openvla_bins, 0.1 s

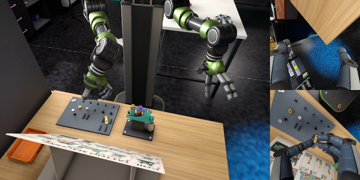R -153 39 761, -1 69 72, 87 -35 34, 8, tips 0 -12 126, 12 13 128, -12 13 128. L 338 21 713, 20 98 6, -21 -1 98, 126, tips 0 75 145, 12 -74 147, -12 -74 147. Base. Camera 1533, 1 -69 -72

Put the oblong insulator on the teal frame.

121 128 133 128 128 129 13 128 128 128 128 128 128 128 128 128 128 128 128 128 128 128 255 128 128 128 128 128 128 128 128 128 128 128 128
